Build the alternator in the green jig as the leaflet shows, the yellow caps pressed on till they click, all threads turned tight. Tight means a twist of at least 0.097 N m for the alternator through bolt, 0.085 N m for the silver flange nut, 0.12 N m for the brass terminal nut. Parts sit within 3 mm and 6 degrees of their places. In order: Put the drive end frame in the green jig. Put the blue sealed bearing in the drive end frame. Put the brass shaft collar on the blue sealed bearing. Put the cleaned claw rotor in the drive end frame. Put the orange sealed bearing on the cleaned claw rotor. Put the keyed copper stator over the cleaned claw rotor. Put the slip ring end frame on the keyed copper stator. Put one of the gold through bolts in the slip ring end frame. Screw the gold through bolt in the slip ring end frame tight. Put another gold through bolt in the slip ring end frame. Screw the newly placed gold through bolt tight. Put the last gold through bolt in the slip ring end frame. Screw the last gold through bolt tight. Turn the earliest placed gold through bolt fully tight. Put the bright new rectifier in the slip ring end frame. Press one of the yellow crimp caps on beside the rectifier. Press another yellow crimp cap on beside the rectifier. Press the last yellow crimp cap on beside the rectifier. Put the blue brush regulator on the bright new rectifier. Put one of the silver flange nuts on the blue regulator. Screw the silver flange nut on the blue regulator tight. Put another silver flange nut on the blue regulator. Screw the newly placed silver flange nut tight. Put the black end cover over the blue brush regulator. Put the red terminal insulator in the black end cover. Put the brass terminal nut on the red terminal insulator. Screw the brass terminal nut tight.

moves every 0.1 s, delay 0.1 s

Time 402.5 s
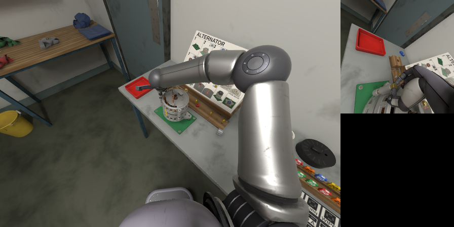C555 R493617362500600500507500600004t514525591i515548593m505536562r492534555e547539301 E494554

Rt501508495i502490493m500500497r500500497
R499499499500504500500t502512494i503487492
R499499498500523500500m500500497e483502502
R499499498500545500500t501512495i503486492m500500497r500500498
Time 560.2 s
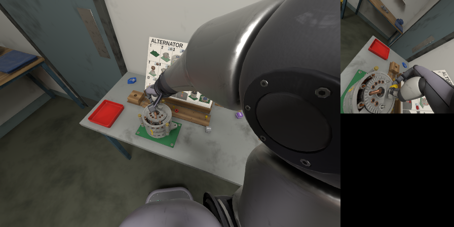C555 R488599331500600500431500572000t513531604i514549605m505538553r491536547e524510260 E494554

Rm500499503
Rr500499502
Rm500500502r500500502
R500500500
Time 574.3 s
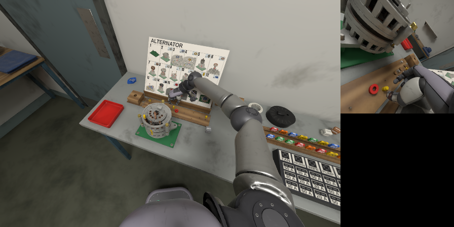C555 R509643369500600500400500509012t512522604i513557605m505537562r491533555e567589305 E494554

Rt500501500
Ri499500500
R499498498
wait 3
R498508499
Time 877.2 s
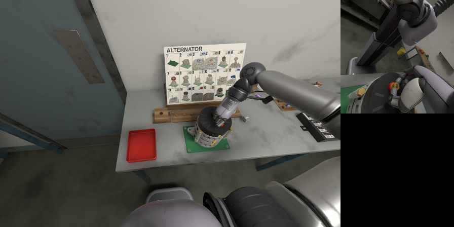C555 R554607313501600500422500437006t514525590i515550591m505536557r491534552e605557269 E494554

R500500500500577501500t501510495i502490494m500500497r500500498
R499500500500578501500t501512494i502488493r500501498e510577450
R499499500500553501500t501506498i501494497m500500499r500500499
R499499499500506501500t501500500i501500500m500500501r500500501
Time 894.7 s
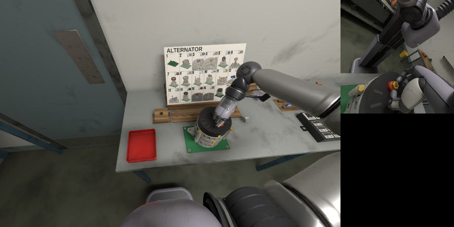C555 R553608314501600500435500424011t512522590i514555592m505536557r491534551e604555271 E494554

Rr500500503
Rm500500503
R499500500500502500500r500500501
R500500499501514500500
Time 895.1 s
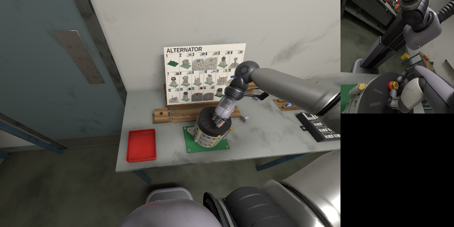C555 R553608314501600500437500422011t514522591i515556591m505536562r491534555e603554272 E494554

R501500498501527501500
R501499498501538501500
R500499498500540501500t501504500i500496500
R499499499500530501500t501505500
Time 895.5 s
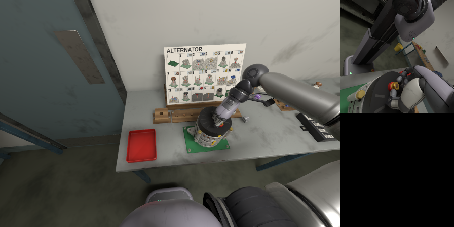C555 R554608314500600501418501443011t514522591i515556591m505536562r491534555e606558267 E494554

Ri500495500
Rt500498500i500495500
R498499500500502500500i501495500
Rt500505497i501494497
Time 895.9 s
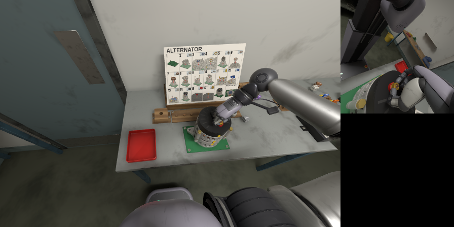C555 R553608314499600500408500461007t514524591i515551592m505536562r491534555e609564261 E494554

Rt503521488i504484488m500500498r500500498
Rt505531478i507476477m500500497
R500500500500501500500t505532476i507474475r500500497
R499500500500507500500t505530479i507474478m500500497
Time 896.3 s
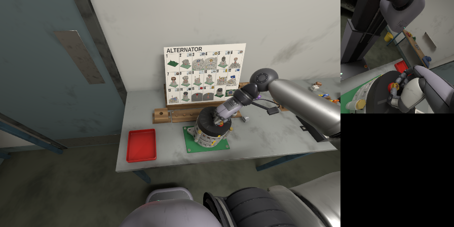C555 R554608314499600500408500462005t514525590i515550592m505536560r491534553e610564261 E494554

R499500500500514500500t504526483i506476482m500500497r500500498
R498500500500516500500t504526481i506475479r500500498
R498500500500514500500t505529477i507473475m500500497r500500498
R498500500500511500500t507531474i508472472r500500498
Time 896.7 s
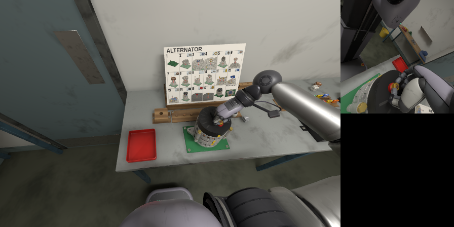C555 R554607314499600501403500474005t513526591i515551592m505536557r491534551e611567259 E494554

R498500500500509500500t508532472i508471470m500500497r500501498
R498500500500508500500r500501498
R498500500500508500500m500501498r500501498
R498500500500508499500
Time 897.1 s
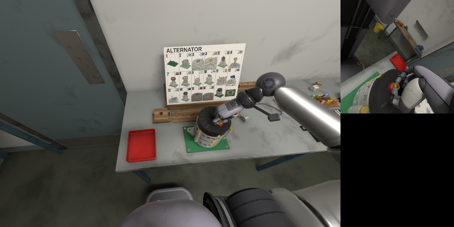C555 R554607314499600501401499484004t512527591i515552592m505536554r491535548e611571256 E494554

R498500500500508499500
R498500500500508500500m500501499r500501499
R498500501500509500500
R497500501500509500500
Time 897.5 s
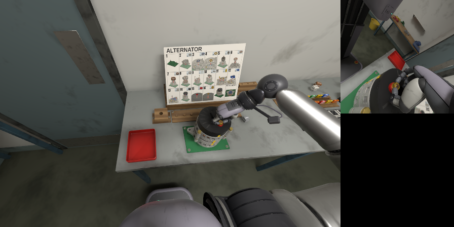C555 R554607314500600501400500492005t512528591i516552592m505538553r491535547e612574255 E494554

R499500500500499500500
hold
hold
R498499500
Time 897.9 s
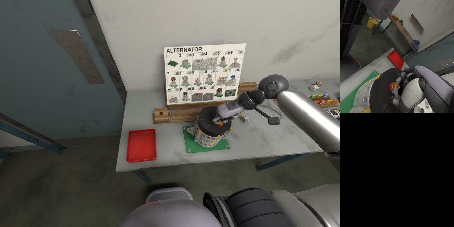C555 R554608314499600501400499493005t512528591i516552592m505538552r491536547e612576254 E494554

hold
Rt507528478i506472476
Rt503514492i502485492
Rt500499500i500501500
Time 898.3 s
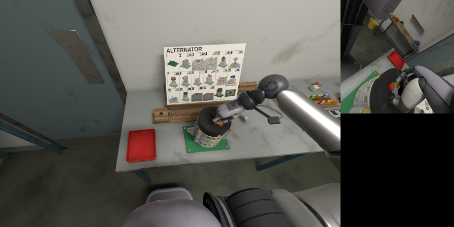C555 R554607314499600501400499492005t512528591i516552592m505538552r491536547e612575254 E494554

Rt500498500i499502500
Rt500497500i499504500
Rt500496499i499505500
Rt501495500i499504500m500499504r500499503
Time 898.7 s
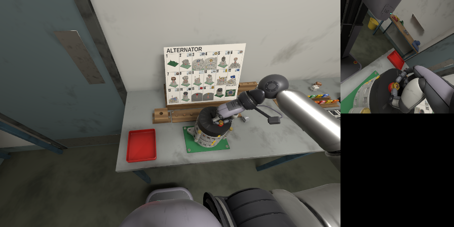C555 R554607314499600501400499493009t512525591i516554592m505538552r491536547e612575254 E494554

R499500500t501497500i499501500m500498506r500498505
Rt501499500m500499507r500498506
Rt501501500m500500505r500499505
R499500500500499500500m500500504r500500504
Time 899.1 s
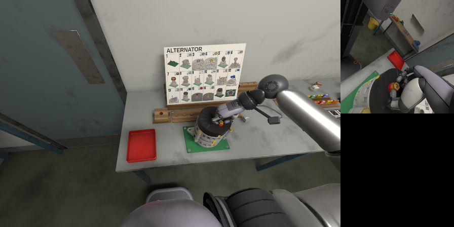C555 R554607314499600501400499493012t513521591i515556592m505536559r491534552e612575254 E494554

R498500500500482499500
R497500500499460498500e489456531
R496499500499441498500m500500501
R496499501499433499500
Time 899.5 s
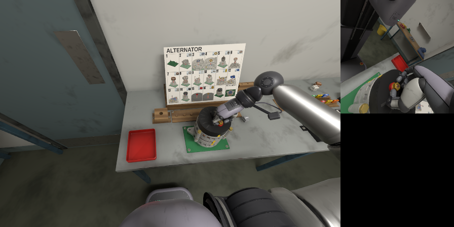C555 R554608314501600500405501469012t514522591i515556592m505536562r491534555e611569258 E494554

R496499501499446501500
R497499500499467501500
hold
hold
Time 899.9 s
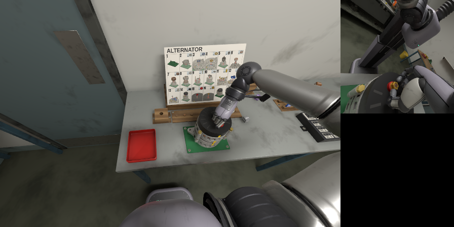C555 R553608313500600500435500424011t514522591i515556592m505536562r491534555e604556271 E494554

hold
hold
R500500500501516500500
R501500500501532501500
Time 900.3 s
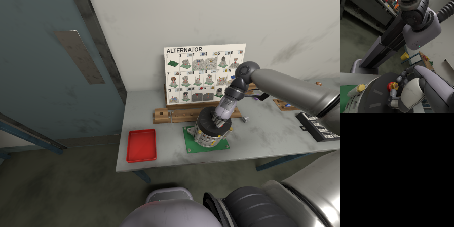C555 R553608314500600500436500423011t514522591i515556592m505536562r491534555e603555272 E494554

R502500499501545501500
R501499499501547501500t500504500i500495500
R499499499500535501500t500505500
Ri500494500
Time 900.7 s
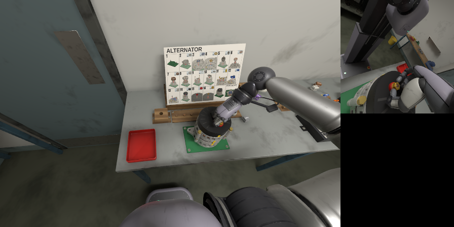C555 R554608314500600501409500459009t514524591i515554592m505536562r491534555e609563263 E494554

Rt501503500i501494500
Rt501504497i501493496
Rt502518489i504482487m500500498r500500498
Rt504529478i507474475m500500497
Rt505531476i508473473r500500497
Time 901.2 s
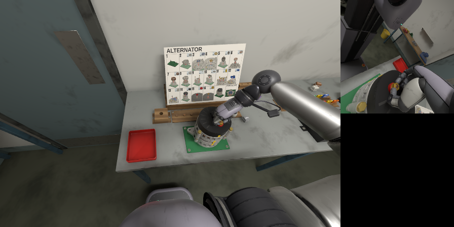C555 R554608314499600500405499469006t515525590i515550592m505536562r491534555e611567259 E494554

R499499500500501499500t505529478i507473476m500500497
R499499500500507499500t504526482i506475480m500500497r500500498
R498499500500514500500t503521486i505478484r500500498
R498500500500519500500t503520487i505479485m500500497r500500498
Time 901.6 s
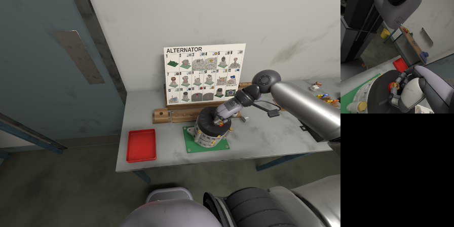C555 R554608314500600500404500470005t515527591i515551592m505536558r491534552e610567259 E494554

R499500500500522500500t504524483i506476481r500500498
R499500500500522500500m500500497r500501498
R499499501500522500500r500501498
R499499501500522500500t507527480i507475478m500501498r500501498
